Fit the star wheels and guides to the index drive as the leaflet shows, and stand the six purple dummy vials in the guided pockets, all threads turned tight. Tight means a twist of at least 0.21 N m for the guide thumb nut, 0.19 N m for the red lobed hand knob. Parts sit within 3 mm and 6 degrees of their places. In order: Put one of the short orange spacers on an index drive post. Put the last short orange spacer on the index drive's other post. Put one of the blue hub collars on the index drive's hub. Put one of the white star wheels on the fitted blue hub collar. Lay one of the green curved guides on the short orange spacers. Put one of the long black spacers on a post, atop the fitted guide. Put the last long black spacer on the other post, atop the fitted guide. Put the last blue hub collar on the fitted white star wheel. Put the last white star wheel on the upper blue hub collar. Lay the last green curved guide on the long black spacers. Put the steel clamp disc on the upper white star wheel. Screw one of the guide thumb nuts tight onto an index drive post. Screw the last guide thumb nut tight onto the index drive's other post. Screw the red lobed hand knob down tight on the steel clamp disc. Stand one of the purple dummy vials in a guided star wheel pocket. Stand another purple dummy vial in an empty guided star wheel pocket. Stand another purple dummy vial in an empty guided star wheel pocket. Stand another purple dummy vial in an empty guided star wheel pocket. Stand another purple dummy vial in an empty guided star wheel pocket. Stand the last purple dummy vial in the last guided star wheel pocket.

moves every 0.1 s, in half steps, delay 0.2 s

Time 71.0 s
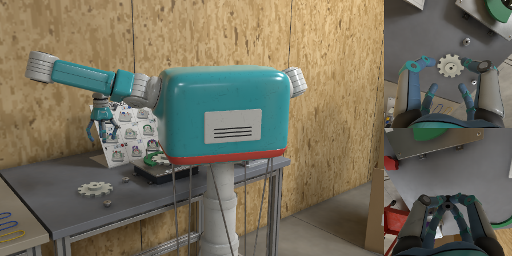C516 R507631700500600500527500596014t500486622i513500622m500513622r487500622e577580699 L410620642500600500594500534066t500540623i539500623m500461623r460500623e378544581

R413476453499474502500
R416482455500474500500
R425488460502476501500
R454504475502486501500
R482518491
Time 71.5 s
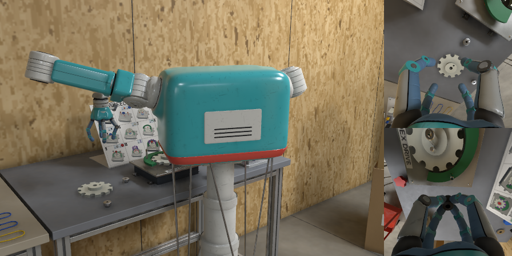C516 R481626687500600500501500600014t500486622i513500622m500513622r487500622e554577693 L410620642500600500594500534066t500540623i539500623m500461623r460500623e378544581

R497516498
R500508497
R501502498500498500500
hold
hold
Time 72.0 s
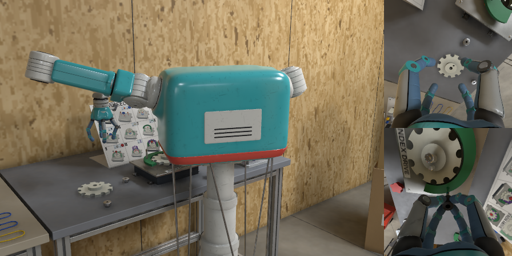C516 R479629685500600500499500600014t500486622i513500622m500513622r487500622e551578691 L410620642500600500594500534066t500540623i539500623m500461623r460500623e378544581

hold
hold
R501510498
R503522500
R503526500
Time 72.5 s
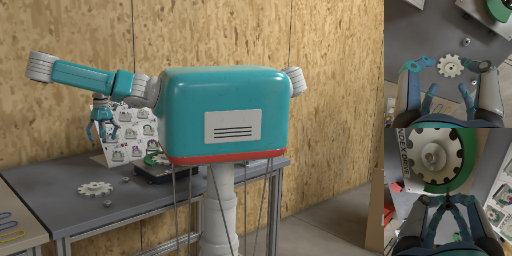C516 R479631685500600500498500600014t500486622i513500622m500513622r487500622e552579691 L410620642500600500594500534066t500540623i539500623m500461623r460500623e378544581

R500522500
R500512500
hold
R501498498
hold
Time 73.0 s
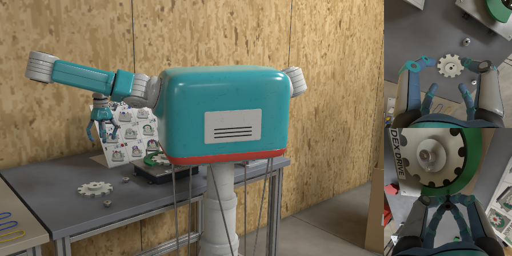C516 R479636686500600500498500600014t500486622i513500622m500513622r487500622e552582690 L410620642500600500594500534066t500540623i539500623m500461623r460500623e378544581

R501500498
R501508498
R501518498e498504499
R498528499
R498532499
R500528497
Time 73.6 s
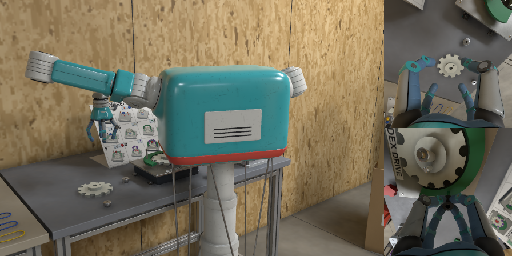C516 R479641686500600500498500600014t500486622i513500622m500513622r487500622e552583690 L410620642500600500594500534066t500540623i539500623m500461623r460500623e378544581

R501516498t500509495i489499495m500488494r510499495
R501508498t500503498i496500498m500496498r504500498
R501504498t500499500i501500500m500501500r499500500
Rt500498500i502500500m500502500r498500500
Rt500497500i503500500m500503500r497500500
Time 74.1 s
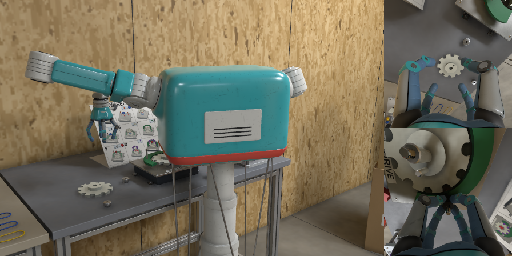C516 R479645686500600500498500600017t500485622i515500622m500515623r485500622e552586689 L410620642500600500594500534066t500540623i539500623m500461623r460500623e378544581

Rt500496500i504500500m500503500r496500500
Ri503500500r497500500
R500494500t500497500m500503500r497500500
R500482500i502500501m500503501r498500501
R501466498t500498501i502500501r498500501
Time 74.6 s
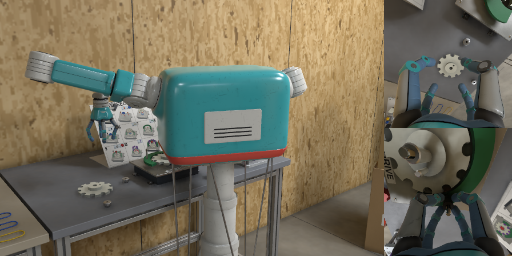C516 R479645686500600500498500600024t500481622i519500622m500518623r481500622e552586689 L410620642500600500594500534066t500540623i539500623m500461623r460500623e378544581

R500446497i502500501m500502500
R498428499r499500500
R500422500m500501500
R503426500
R501442498
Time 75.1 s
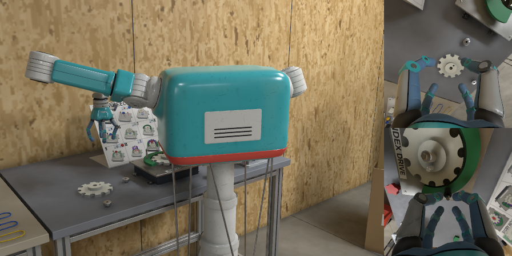C516 R479630686500600500498500600029t500479623i520500623m500521623r479500623e552579691 L410620642500600500594500534066t500540623i539500623m500461623r460500623e378544581

R498460499
R500480500
hold
hold
hold
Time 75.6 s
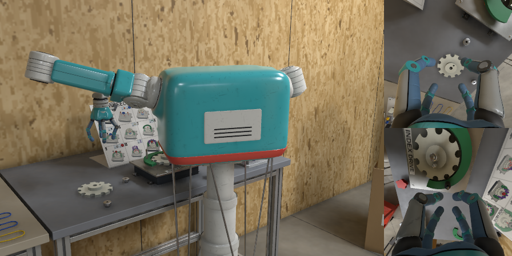C516 R479621686500600500498500600029t500479623i521500623m500521623r479500623e551574692 L410620642500600500594500534066t500540623i539500623m500461623r460500623e378544581

R500498497 B497500497
B489500488
B477501473
R503494492 B465501459
B454500449
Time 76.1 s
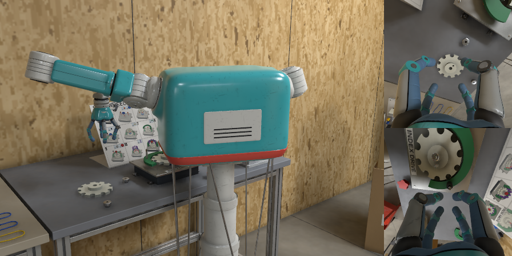C516 R483622683500600500502500600029t500479623i521500623m500521623r479500623e555574686 L412621642500600499595500530066t500540623i539500623m500461623r460500623e378544581

R502496497 B446500438
R501498498500502500500 L500498500 B441500426
R502498501e503492502 B437499418
L502498501500502500500 B436500412
B438499409
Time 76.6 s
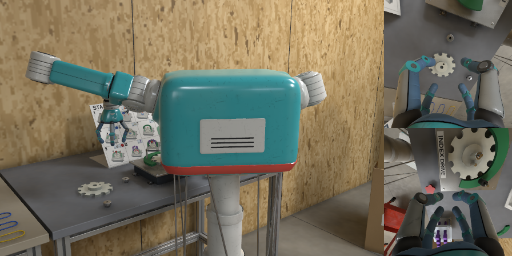C516 R501621659500600500520500598029t500479623i521500623m500521623r479500623e573574649 L424620631500600500599500513066t500540623i539500623m500461623r460500623e380545578

R501498498 B444498411
B451498415
B459498423
B470497436
B482496450
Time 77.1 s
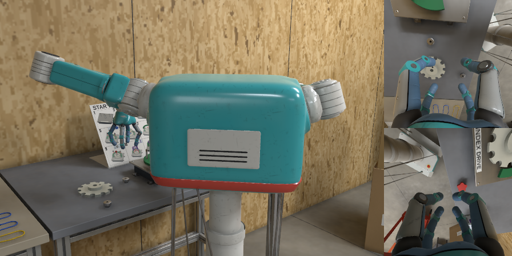C516 R519621632500600500540500591029t500479623i521500623m500521623r479500623e587573611 L438620621500600500600500491066t500540623i539500623m500461623r460500623e383545579

R501500506 L501498504 B494495465
B506496479
L498500502 B517496489
R498500502500498500500 L498500502500498500500 B527495497
B536496503
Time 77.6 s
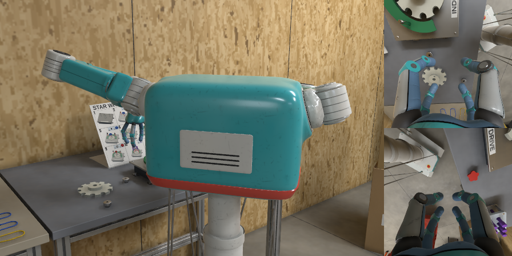C516 R531621635500600500551500586029t500479623i521500623m500521623r479500623e596573602 L450620634500600500598500479066t500540623i539500623m500461623r460500623e390544597

B544496502
B552497499
L500498500 B558497497
B563497494
B566497492
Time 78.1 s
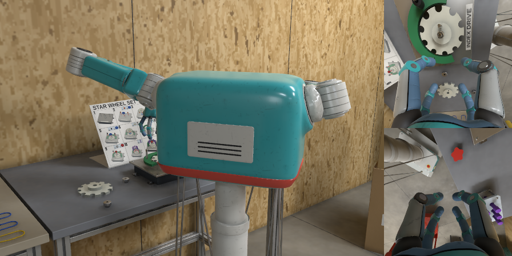C516 R547621661500600500556500583029t500479623i521500623m500521623r479500623e608573621 L465620665500600500596500473066t500540623i539500623m500461623r460500623e403544630

B567497492
B566497491
B563497493
B560497495
B554497498
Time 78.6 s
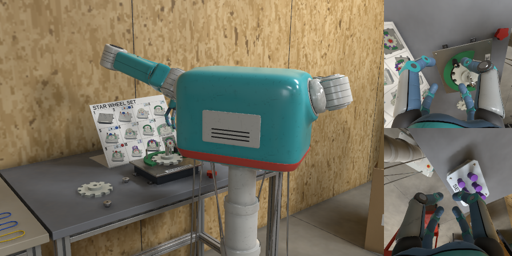C516 R571621692500600500564500577029t500479623i521500623m500521623r479500623e628573647 L490620705500600500593500464066t500540623i539500623m500461623r460500623e424544675

B547497501
B539497504
B530496508
B520496512
B509496517
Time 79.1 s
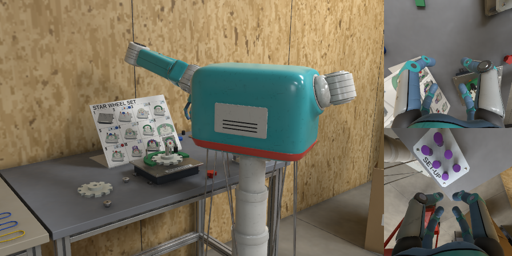C516 R586621710500600500568500573029t500479623i521500623m500521623r479500623e642573663 L505620727499600500591500458066t500540623i539500623m500461623r460500623e440544705

B501496517
B498497511
B498498511
B498498516
B498498522
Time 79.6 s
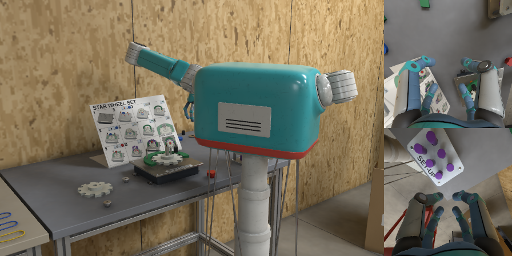C516 R583621713500600500565500576029t500479623i521500623m500521623r479500623e642573669 L502620726500600500593500463066t500540623i539500623m500461623r460500623e438544702

R496496496 B499499526
B499500530
B499501535
L498498500 B500502541
B500503546
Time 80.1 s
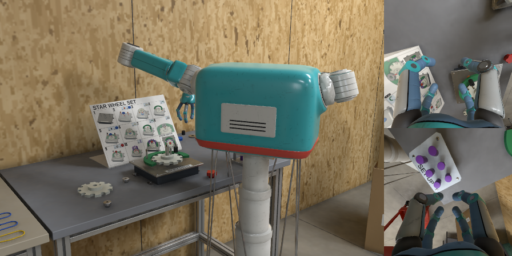C516 R574621714500600500557500582029t500479623i521500623m500521623r479500623e636573677 L492620719500600500596500472066t500540623i539500623m500461623r460500623e431544688

R498498500 B500505550
B501506554
B501508558
B501509562
L498498498 B501511564
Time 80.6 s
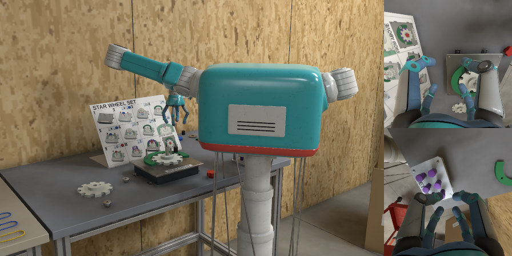C516 R554621715500600500538500593029t500479623i521500623m500521623r479500623e625573690 L474620702500600500600500494066t500540623i539500623m500461623r460500623e421544662

B501513566
R498498499 B500515569
B500517571
B501519574
B501522574
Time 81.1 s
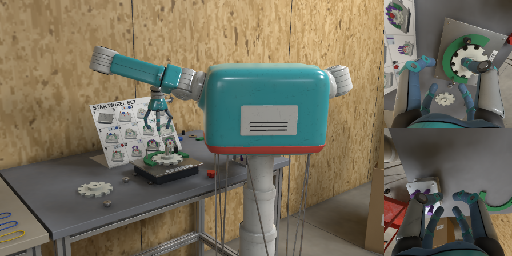C516 R531621710500600500511500599029t500479623i521500623m500521623r479500623e606573705 L456620676500600500598500521066t500540623i539500623m500461623r460500623e417544624

B501525570
L500498500 B501527572
B501529573
B499532569
B499535571
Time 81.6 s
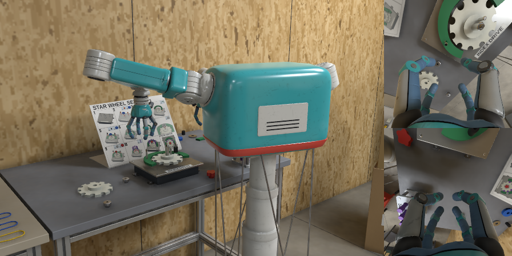C516 R508621700500600500483500599029t500479623i521500623m500521623r479500623e578573718 L446620646500600500588500548066t500540623i539500623m500461623r460500623e425544581

B500538571
B500541568
R498498501 L498498501 B499543567
B498546566
B499549563
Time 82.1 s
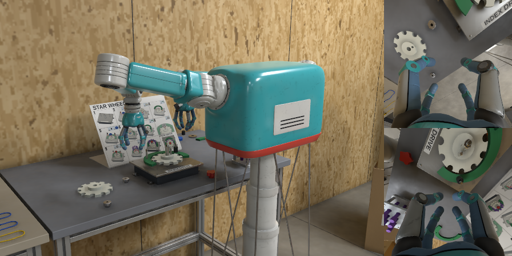C516 R485621682500600500452500588029t500479623i521500623m500521623r479500623e547573721 L445620611500600500568500573066t500540623i539500623m500461623r460500623e446544543

B500552561
B500555561
R500498500 B501556564
B503557585
L504498491 B508560582
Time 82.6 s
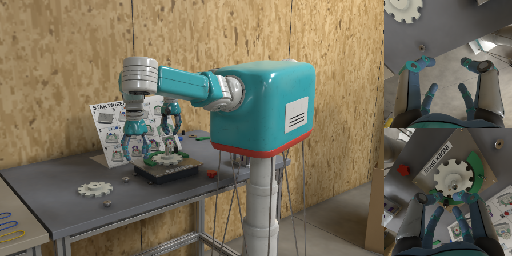C516 R474621664500600500431500573029t500479623i521500623m500521623r479500623e524573717 L453620585500600500547500588066t500540623i539500623m500461623r460500623e471544518

B510564553
L492500504 B509563548
B508563547
B507566539
L498500500 B506568535
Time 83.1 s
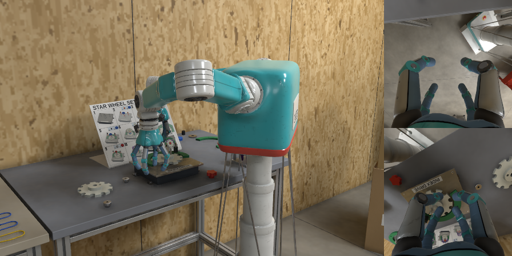C516 R465621635500600500411500546029t500479623i521500623m500521623r479500623e495573703 L470620553500600500515500599066t500540623i539500623m500461623r460500623e507544498

B506569535
B505570531
B504572524
B504573518
L498498499 B504575515
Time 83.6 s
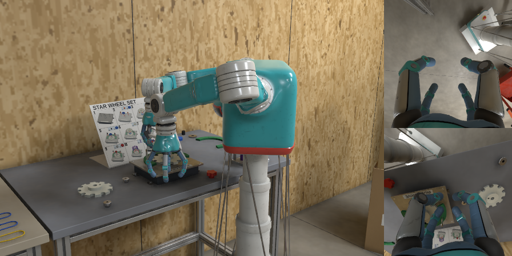C516 R462621620500600500405500530029t500479623i521500623m500521623r479500623e479573691 L482620541500600500498500600066t500540623i539500623m500461623r460500623e530544492

B503575511
B502577505
R502498501 B501578499
B501579495
B500579496
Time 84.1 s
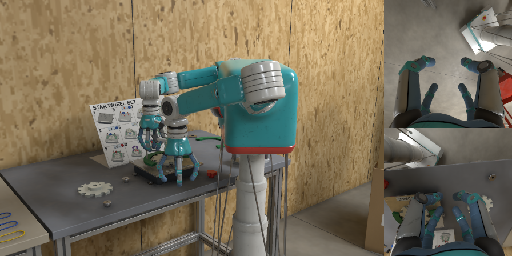C516 R461621612500600500402500520029t500479623i521500623m500521623r479500623e471573684 L488620535500600500488500599066t500540623i539500623m500461623r460500623e541544491

B500579494
hold
hold
hold
hold
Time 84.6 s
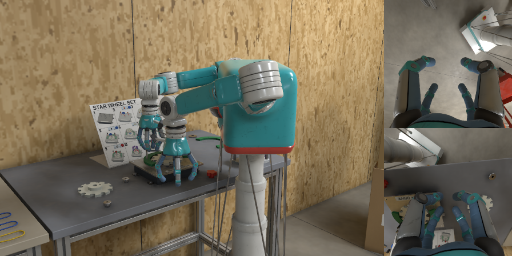C516 R460621615500600500403500524029t500479623i521500623m500521623r479500623e472573686 L484620537500600500492500600066t500540623i539500623m500461623r460500623e536544491

hold
hold
hold
hold
hold
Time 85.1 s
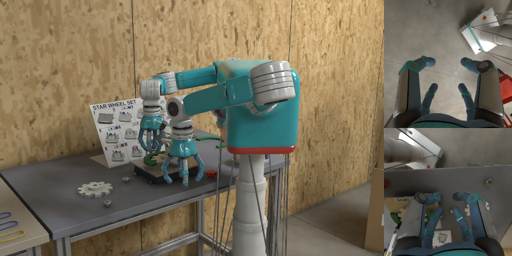C516 R461621609500600500402500518029t500479623i521500623m500521623r479500623e469573682 L490620533500600500486500599066t500540623i539500623m500461623r460500623e544544491

B500500500
R507496494 L509498495 E490502
R503498493500498500500 L507498494500498500500 E465506
R496500494500498500500 L507498494500498500500 E432511
R508494496 L509496499 E404516
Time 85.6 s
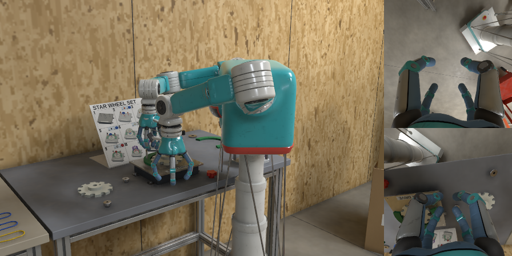C516 R459622614500600500403500523029t500479623i521500623m500521623r479500623e472573686 L484621536501600500490500600066t500540623i539500623m500461623r460500623e537544491

R505494504500500500500 L501496502 E391519
R497498508500502500500 L491498505500502500500 E398518
E423513
R502498502500502500500 L498498502
hold
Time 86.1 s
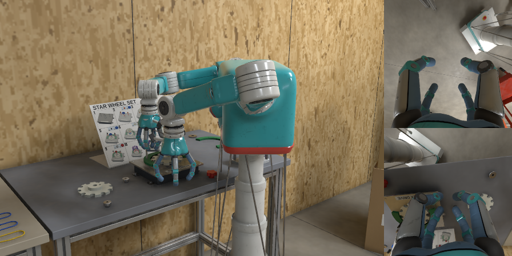C516 R459621614500600500403500522029t500479623i521500623m500521623r479500623e471573686 L485620536500600500490500600066t500540623i539500623m500461623r460500623e537544491

hold
hold
hold
hold
hold
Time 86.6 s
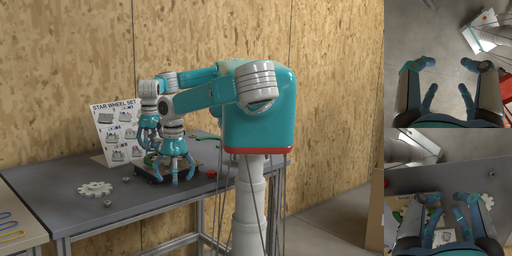C516 R460621614500600500403500523029t500479623i521500623m500521623r479500623e472573686 L485620536500600500490500600066t500540623i539500623m500461623r460500623e537544491

R504500520500504502500t500501500i499500500m500499500r501500500
R509502541502508502500
R513504567502512502500
R517506586501518504500
R520508600501520504500
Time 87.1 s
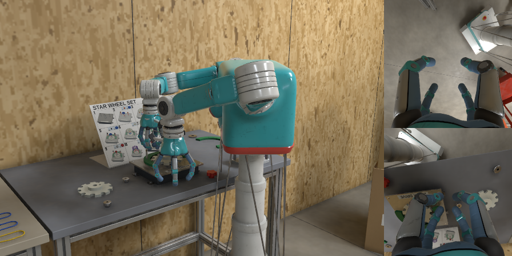C516 R461622622499600501404499528028t500480623i520500623m500520623r480500623e470575694 L485620536500600500490500600066t500540623i539500623m500461623r460500623e537544491

R521510606503522503500
R521510606503522503500e509510598
R521508604503522503500e516506599
R523508603502522502500e522502600
R523508603502522502500e530504600
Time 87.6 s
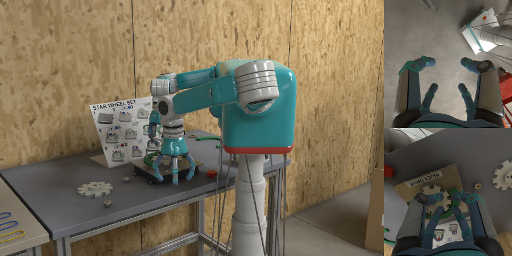C516 R466625650495600503412494547027t500480623i520500623m500520623r480500623e472578721 L485620536500600500490500600066t500540623i539500623m500461623r460500623e537544491

R521508604501520504500
R521510604501520506500
R521510604503522503500
R521508604503522503500
R521508604501522504500
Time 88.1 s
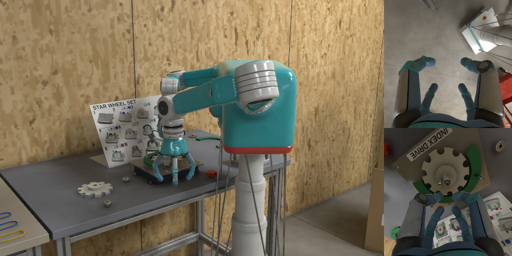C516 R472628682492600505425491565027t500480623i520500623m500520623r480500623e483579749 L485620536500600500490500600066t500540623i539500623m500461623r460500623e537544491

R521508606501522506500
R521508606501520506500
R521508604501520504500
R523508603501522504500
R525510603501522504500
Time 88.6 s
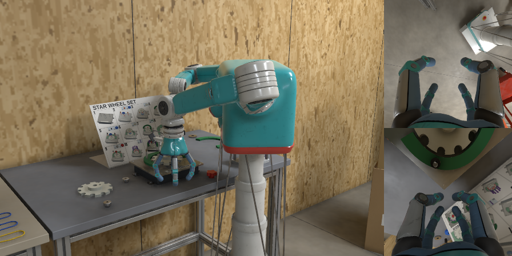C516 R477631708489599507438488578027t500480623i520500623m500520623r480500623e507572772 L485620536500600500490500600066t500540623i539500623m500461623r460500623e537544491

R529510602499520506500
R533508601499520506500
R539508600501522506500
R544508597501522504500
R544508597499520504500
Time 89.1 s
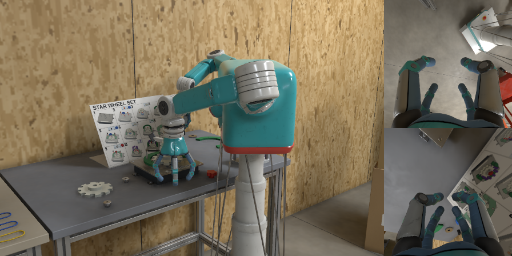C516 R485634736485598510456485589027t500480623i520500623m500520623r480500623e535554783 L485620536500600500490500600066t500540623i539500623m500461623r460500623e537544491

R540508598499522506500
R531510602499522506500
R519510604497522507500
R507510605497522507500
R501510604499522506500e516494497
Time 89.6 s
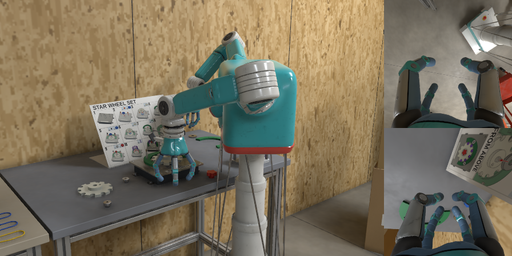C516 R494638766482598512479484596027t500480623i520500623m500520623r480500623e551535778 L485620536500600500490500600066t500540623i539500623m500461623r460500623e537544491

R495510606499522506500
R490510605497522507500
R491512607497522507500
R488510605499522506500
R488510605499522506500
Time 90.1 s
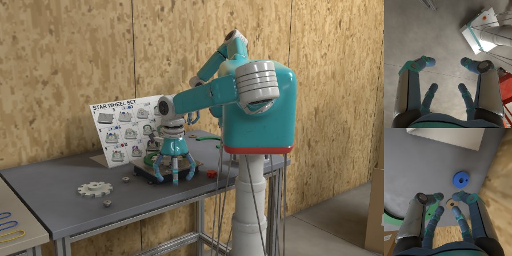C516 R491641795478597514500486599027t500480623i520500623m500520623r480500623e552536778 L485620536500600500490500600066t500540623i539500623m500461623r460500623e537544491

R488512603497520507500
R487526591497518507500
R485540573499514504500
R487540544500508502500
R492532518
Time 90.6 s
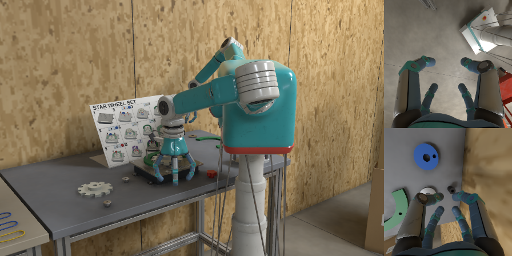C516 R488648818476596515516488598027t500480623i520500623m500520623r480500623e546547782 L485620536500600500490500600066t500540623i539500623m500461623r460500623e537544491

R497518505
R500508500
hold
hold
R500498500
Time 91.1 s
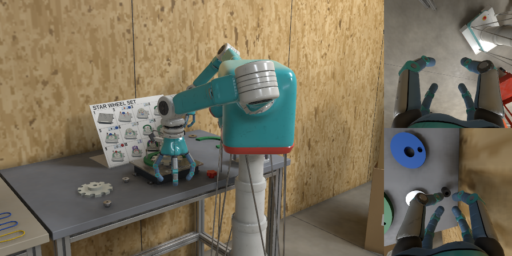C516 R486653820476596516517488598027t500480623i520500623m500520623r480500623e544552783 L485620536500600500490500600066t500540623i539500623m500461623r460500623e537544491

hold
hold
R498498498501498496500
R495502495504496489500
R490506494506494482500
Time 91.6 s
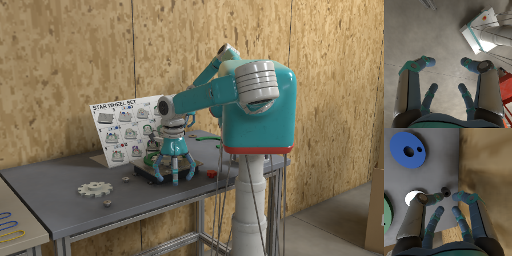C516 R486653820477596516516487598027t500480623i520500623m500520623r480500623e544552783 L485620536500600500490500600066t500540623i539500623m500461623r460500623e537544491

R489514494506494480500
R490526500505496485500
R493538506504498491500
R497534507
R499522504t500505500i496500500m500496500r504500500
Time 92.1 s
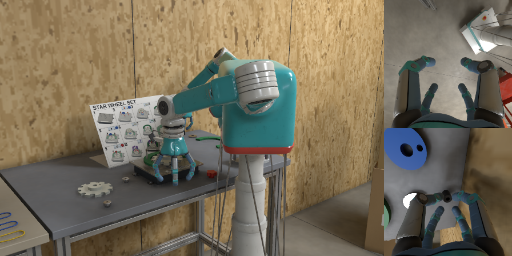C516 R484659820490597520510481598027t500480623i520500623m500520623r480500623e538559784 L485620536500600500490500600066t500540623i539500623m500461623r460500623e537544491

R500510502m500495500
Rt500506500i495500500m500495500r505500500
R500500500t500503498i496500498m500495498r504500498
Rt500511494i485500492m500485492r515500492
Rt500512493i483500490m500482489r517500490
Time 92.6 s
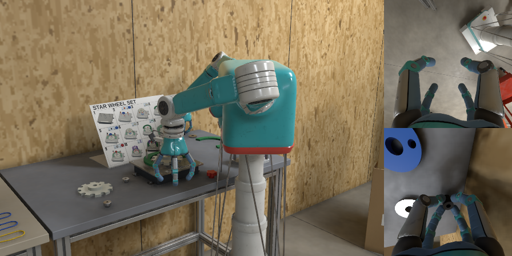C516 R483663820490597520510481598017t500485623i515500623m500516623r484500623e537562784 L485620536500600500490500600066t500540623i539500623m500461623r460500623e537544491

Rt500512494i483500491m500482490r517500491
R502494500t500514492i481500489m500480488r520500489
R503482497
R506468490500498500500m500480489
R512456469500490498500t500513493i482500490m500481489r519500489
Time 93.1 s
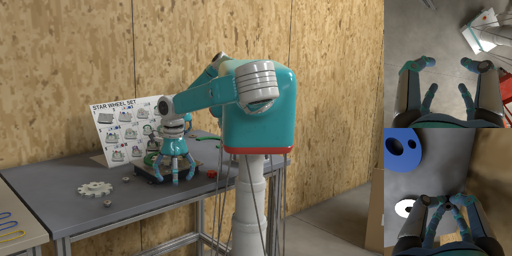C516 R484661820490597520510481598013t500487622i513500621m500514622r486500622e537561784 L485620536500600500490500600066t500540623i539500623m500461623r460500623e537544491

R520454442497480497500
R527462420496468493500
R533472407496460493500t500512493i483500490m500482490r518500490
R533478400496458493500
R533478398494458493500t500513492i482500489m500481489r519500488
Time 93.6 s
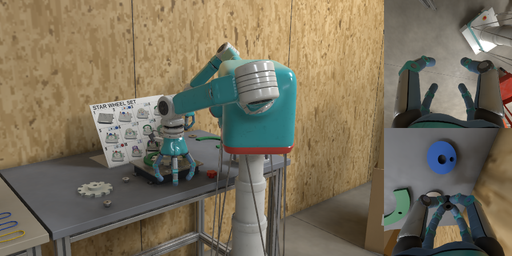C516 R489652803490598517487482597013t500487622i513500621m500514622r486500622e545548782 L485620536500600500490500600066t500540623i539500623m500461623r460500623e537544491

R533478398494456493500t500515491i480500487m500479487r521500487
R531480401496456493500t500513493i482500490m500481490r519500489
R525480398496456493500t500511494i484500491m500483491r516500491
R516478396495454495500
R506478396495454495500
